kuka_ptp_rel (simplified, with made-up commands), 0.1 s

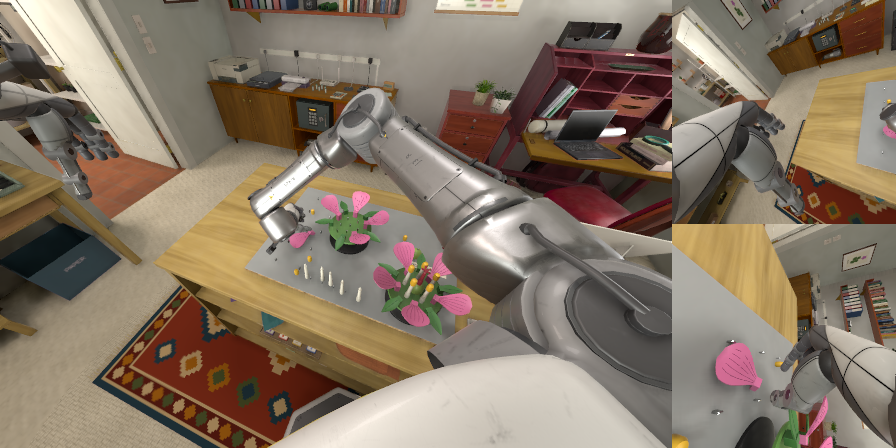R joints 91 27 -115 83 -135 73 -103, 686 -162 91, 12 -61 -78, 99 14 4, 20, tips 14 25 134, 17 76 136, 7 47 80, -11 44 71. L joints 79 66 -45 129 73 -99 76, 588 194 482, 0 0 -100, -100 0 0, 104, tips 9 10 133, 25 -112 135, 6 -113 135, -11 -113 131. Torso joints 837. Base. Head -25 47. Camera 130 -32 695, 62 -29 -73, -42 -91 0

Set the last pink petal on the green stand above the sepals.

R: PTP_REL {A1 -0.65, A2 -0.77, A3 -0.48, A4 -1.13, A5 -0.12, A6 -0.59, A7 -1.32}
R: GRIP(19.3)
